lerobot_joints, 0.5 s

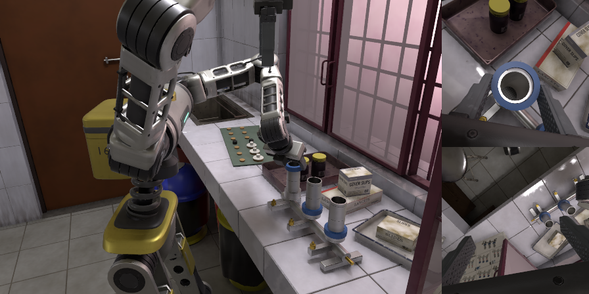R joints 160 31 -110 83 -33 115 -125, 303 -157 1396, 0 0 -100, 0 100 0, 110. L joints 103 22 -115 118 -108 103 152, 410 167 1005, 36 56 -75, 84 -54 0, 59. Torso joints 465. Base. Camera 267 -850 1506, -7 91 -40, 100 6 -4
{"right_j1.pos": 159.6, "right_j2.pos": 30.6, "right_j3.pos": -110.0, "right_j4.pos": 82.7, "right_j5.pos": -32.9, "right_j6.pos": 115.4, "right_j7.pos": -125.2, "right_grip.pos": 100, "left_j1.pos": 103.2, "left_j2.pos": 22.1, "left_j3.pos": -115.1, "left_j4.pos": 117.7, "left_j5.pos": -108.0, "left_j6.pos": 103.2, "left_j7.pos": 152.0, "left_grip.pos": 53, "t1.pos": 465.3, "forward.pos": 0.0, "left.pos": 0.0, "turn_left.pos": 0.0}

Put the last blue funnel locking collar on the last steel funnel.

{"right_j1.pos": 159.7, "right_j2.pos": 30.7, "right_j3.pos": -110.0, "right_j4.pos": 82.8, "right_j5.pos": -32.9, "right_j6.pos": 115.4, "right_j7.pos": -125.2, "right_grip.pos": 100, "left_j1.pos": 102.5, "left_j2.pos": 24.3, "left_j3.pos": -114.2, "left_j4.pos": 117.5, "left_j5.pos": -107.5, "left_j6.pos": 100.6, "left_j7.pos": 149.9, "left_grip.pos": 43, "t1.pos": 465.3, "forward.pos": 0.0, "left.pos": 0.0, "turn_left.pos": 0.0}
